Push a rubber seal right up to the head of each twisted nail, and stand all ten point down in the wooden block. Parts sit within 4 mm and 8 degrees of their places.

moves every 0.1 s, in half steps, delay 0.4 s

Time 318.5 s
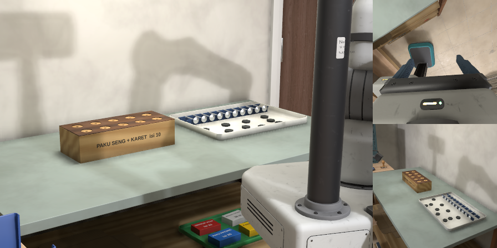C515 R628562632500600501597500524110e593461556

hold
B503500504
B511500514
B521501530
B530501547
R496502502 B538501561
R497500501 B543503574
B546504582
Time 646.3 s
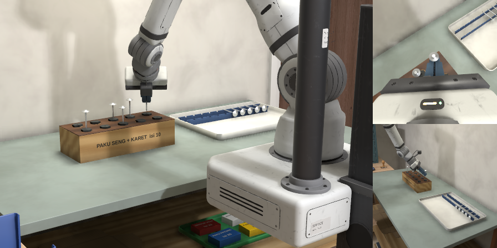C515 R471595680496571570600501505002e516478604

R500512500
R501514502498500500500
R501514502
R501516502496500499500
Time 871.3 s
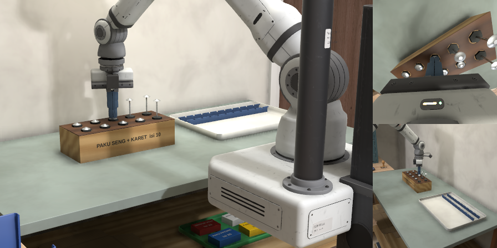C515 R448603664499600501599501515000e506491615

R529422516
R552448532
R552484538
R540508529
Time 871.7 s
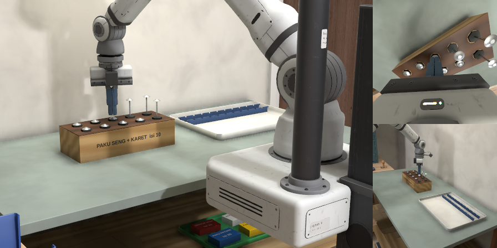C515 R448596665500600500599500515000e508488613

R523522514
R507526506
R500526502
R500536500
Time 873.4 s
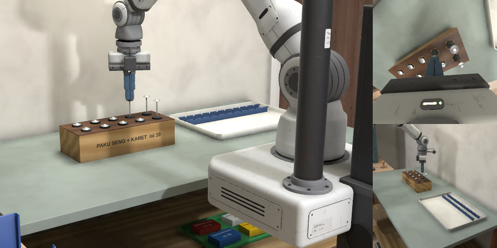C515 R459592672499600502599501515000e515485616

R500562498
R500564498
R500564500
R500564500
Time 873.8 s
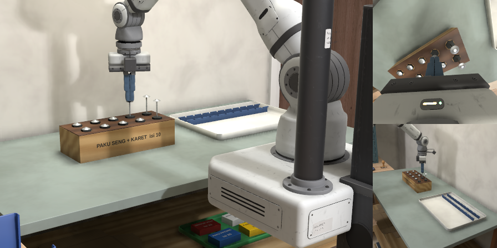C515 R459593672499600502599501515000e514485616

R500564498
R500566498
R500566498
R500566500
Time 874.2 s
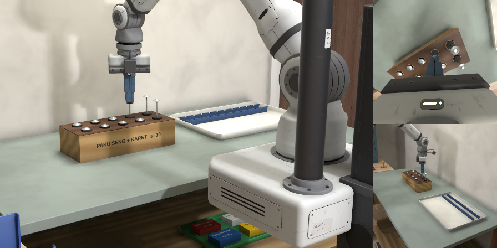C515 R459594672499600502599501515000e514486616

R500566500
R500564500
R500564500
R500564500
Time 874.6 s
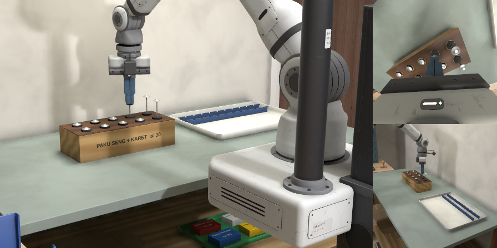C515 R459596672499600502599501515000e514486616

R500564500
R500566500
R500566500
R500566500
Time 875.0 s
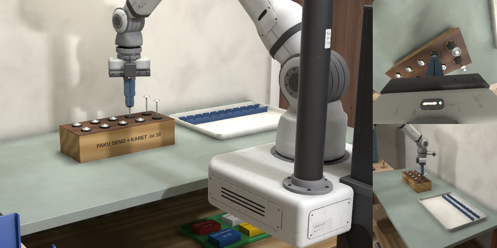C515 R459597672499600502599501515000e513487617

R500566500
R500566500
R500564500
R500564500
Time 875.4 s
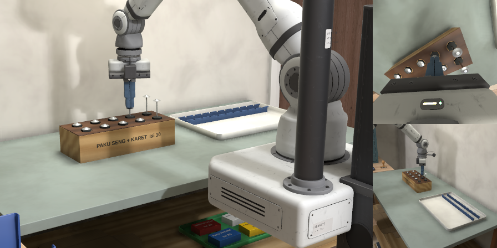C515 R459598672499600502599501515000e513487617

R500564500
R500564500
R500564500
R500562500
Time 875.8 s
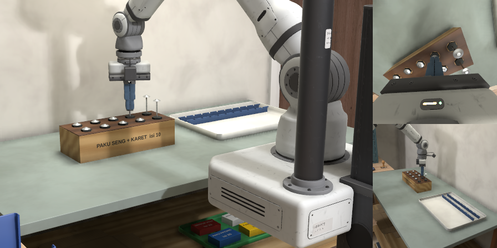C515 R459600672499600502599501515000e512488618

R500560500
R500558500
R500556500
hold
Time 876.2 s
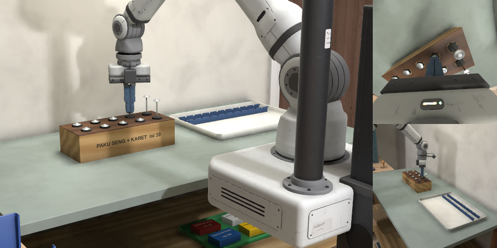C515 R459601672499600502599501515000e512489618

hold
hold
hold
hold
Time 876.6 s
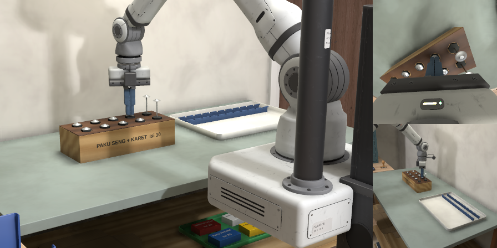C515 R459603672499600501599501515000e512489619

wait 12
R500534500
R500512500
R500472500
R505432503
R527422517
R549448533
R552484538
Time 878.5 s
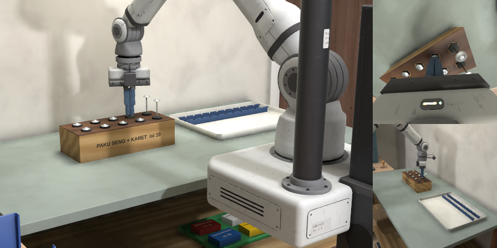C515 R459603672500600500599500515000e513488618

R542506529
R523518514
R507524506
R500530500
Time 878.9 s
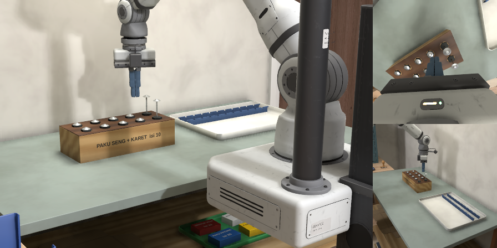C515 R466590677500600500599500515000e520483617

R500538500
R500542500
R498546500
R498546500
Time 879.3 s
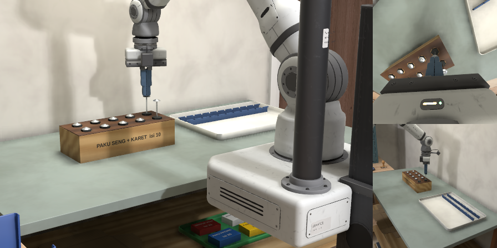C515 R471591680499600501599501515000e520483618

R498548500
R500550500
R500552500
R498552500
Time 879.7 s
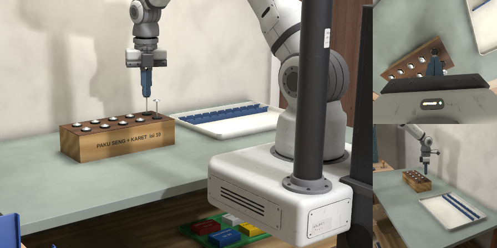C515 R471591680499600502599501515000e520484619

R498554500
R499556498
R500556498
R500558500
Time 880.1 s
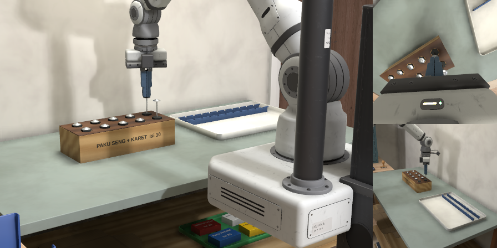C515 R471592680499600502599501515000e520484619

R498558500
R499558498
R498560500
R500560500
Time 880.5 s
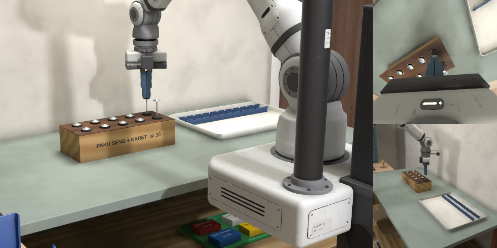C515 R471593680499600502599501515000e520484619

R500560500
R500560498
R499560498
R498562500
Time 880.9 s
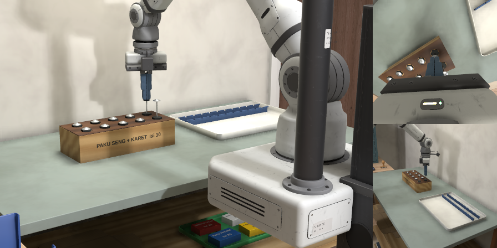C515 R471594680499600502599501515000e519485620

R500562500
R500560500
R500560500
R498562500
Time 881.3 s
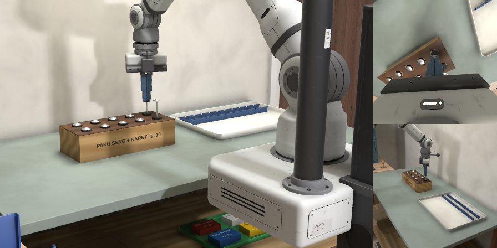C515 R471595680499600502599501515000e519485620

R498562500
R500564500
R500564500
R500564500
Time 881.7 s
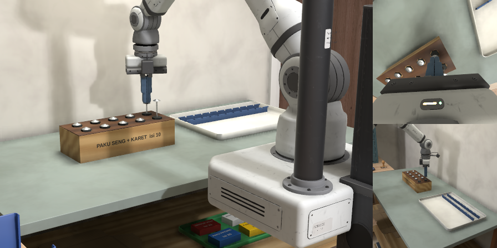C515 R471596680499600502599501515000e519486620

R500564500
R500564500
R500564500
R500564500
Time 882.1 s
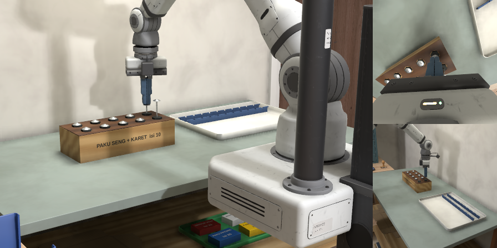C515 R471597680499600502599501515000e518486621

R500564500
R500564500
R500562500
R500560500
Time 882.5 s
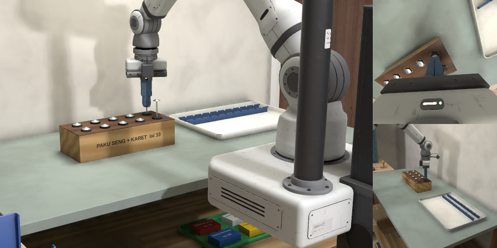C515 R471599680499600502599501515000e518487621

R500560500
R500558500
R500558500
R500558500
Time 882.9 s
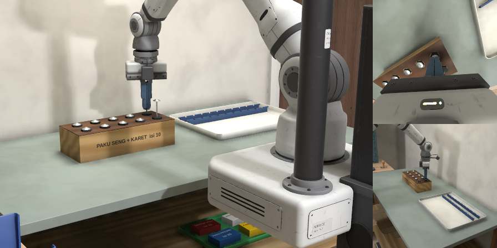C515 R471601680499600502599501515000e518487622

R500556500
hold
hold
hold
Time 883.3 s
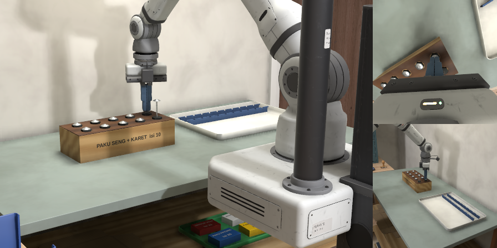C515 R471602680499600502599501515000e517488622

hold
hold
hold
hold
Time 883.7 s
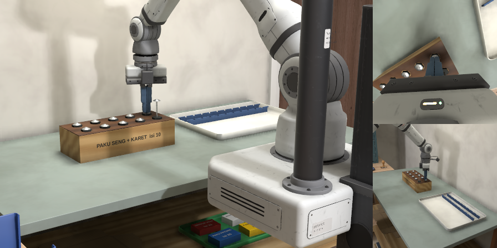C515 R471603680499600501599501515000e517488622

R500532500
R500512500
R500472500
R503434497
R519424472
R535450449
R536484447
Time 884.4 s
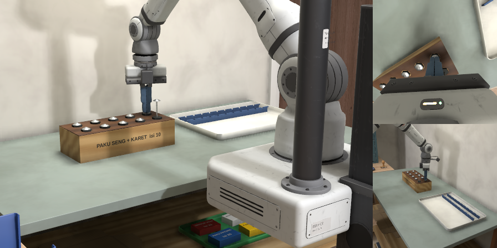C515 R470601680500600500599500515000e518487621

R529506458
R516518477
R506522493
R500526500
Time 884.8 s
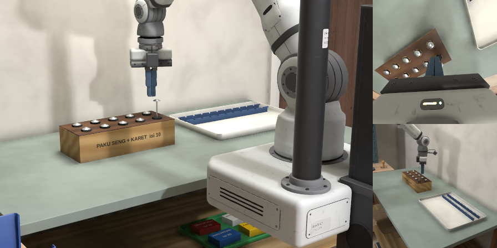C515 R476590672500600500599500515000e525478613

R500536500
R500540500
R500542498
R500544498
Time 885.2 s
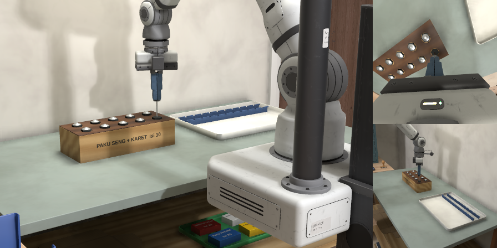C515 R478592669499600501599501515000e525476612

R500544498
R500544500
R500544500
R500544498
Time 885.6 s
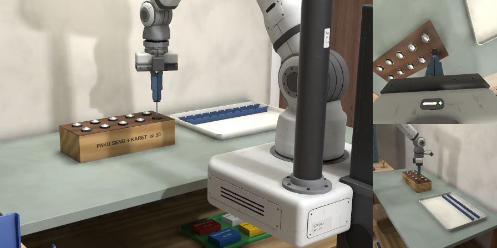C515 R478592669499600502599501515000e525477612

R500546498
R500546498
R500546498
R500546498
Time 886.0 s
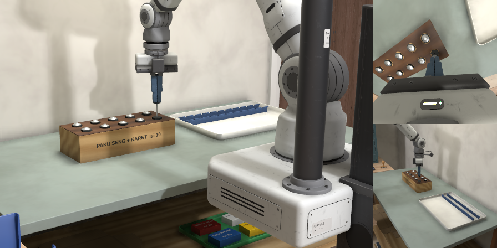C515 R478593669499600502599501515000e525477612

R500546498
R500546500
R500546500
R500546498
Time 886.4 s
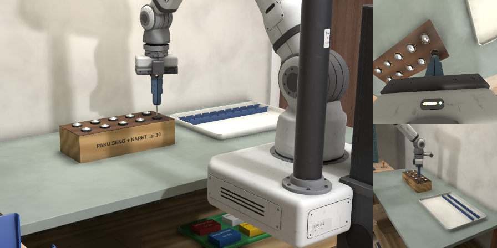C515 R478595669499600502599501515000e524478613

R500544498
R500544498
R500546500
R500546500
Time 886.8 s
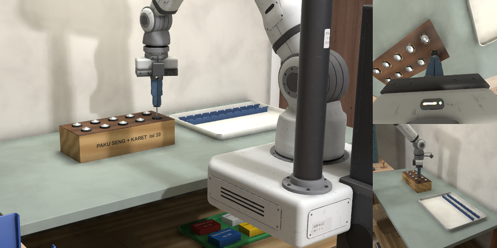C515 R478596669499600502599501515000e524478613

R500546500
R500544498
R500544498
R500546498
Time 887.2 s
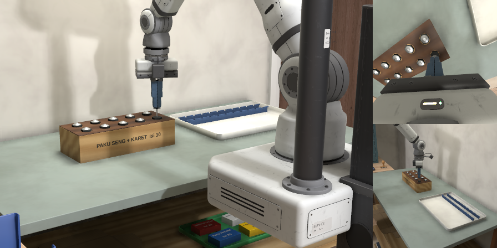C515 R478597669499600502599501515000e523479614

R500546500
R500546500
R500546500
R500546498
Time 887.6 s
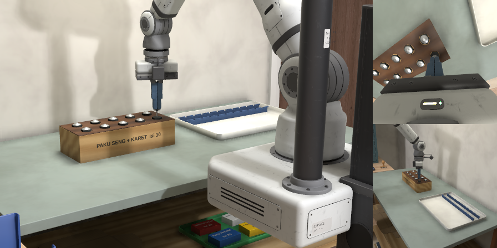C515 R478598669499600502599501515000e523479614

R500546498
R500546498
R500546500
R500546500
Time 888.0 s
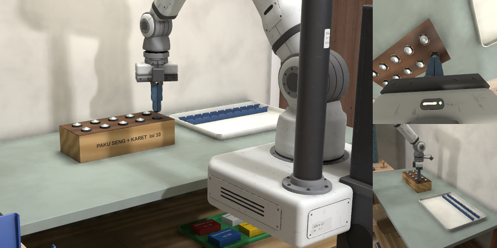C515 R478600669499600502599501515000e523480615

R500544500
R500544500
R500546498
R500546498
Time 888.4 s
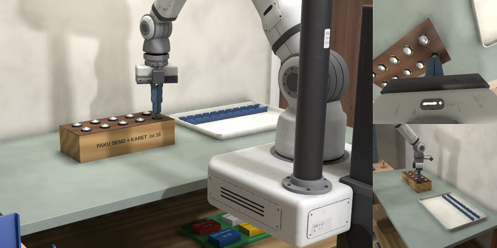C515 R478601669499600502599501515000e522480615

R500546500
R500546500
R500544500
R500544500
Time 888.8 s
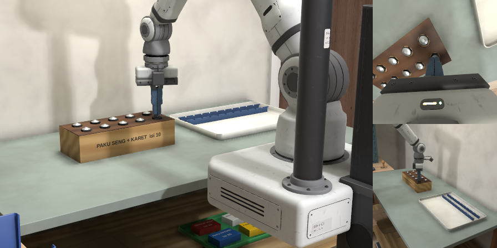C515 R478602669499600502599501515000e522481616

R500546500
hold
hold
hold
hold
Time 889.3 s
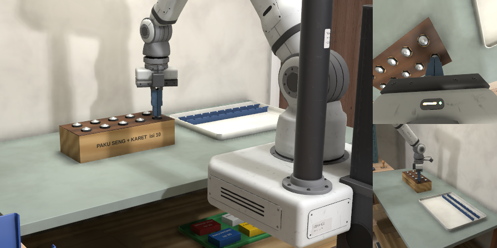C515 R478603669499600502599501515000e521481616

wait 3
R500530500
R500512500
R500476500
R500436498498500500540
R502404492500500500540
R504400483500500500540
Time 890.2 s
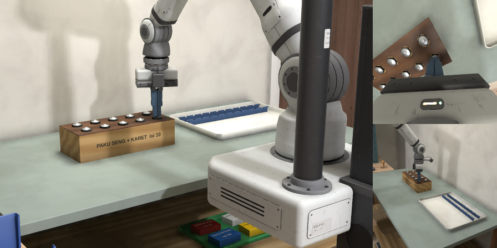C515 R478603669500600501599500515000e522481616

R505414462500500500540
R509428438500500500540
R512444420500500500540
R514458419500500500540
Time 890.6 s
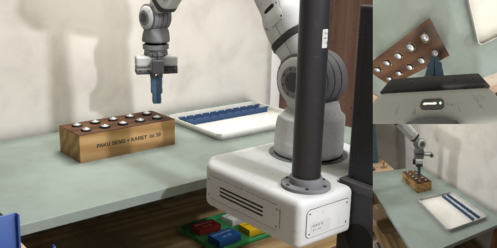C515 R479588668500600500599500515007e528474608

R509474438500500500540
R505484462498500500540
R502494482498500500540
R501500494500500500540
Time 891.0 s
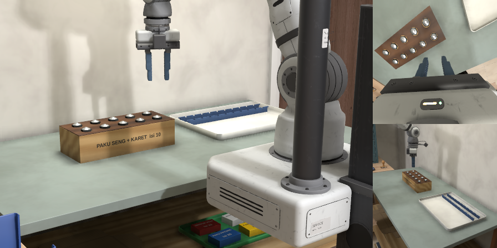C515 R481574654500600501599500515042e536465594

R500502500500500500537
hold
hold
R500500500
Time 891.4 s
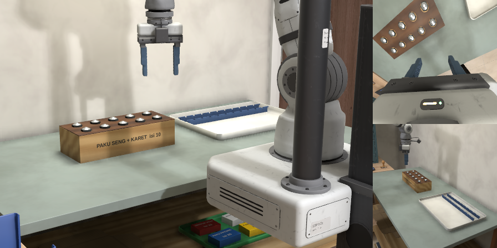C515 R482571646500600500599500515078e539463590

hold
hold
hold
hold
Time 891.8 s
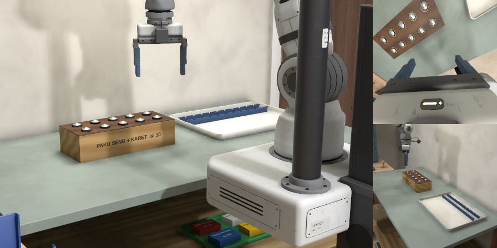C515 R482571646500600500599500515110e538464590

hold
hold
hold
hold
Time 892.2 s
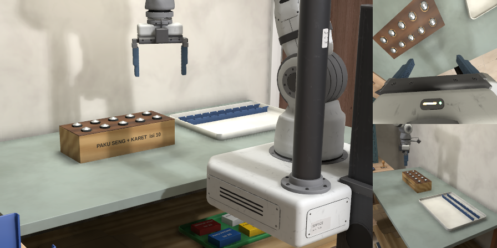C515 R482571646500600500599500515110e539464590

hold
hold
hold
hold
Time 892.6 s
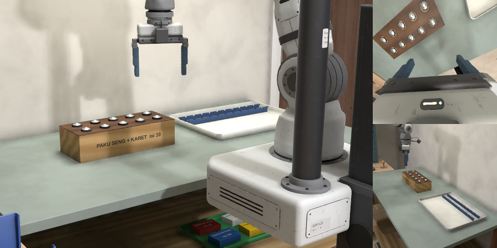C515 R482571646500600500599500515110e539464590

done
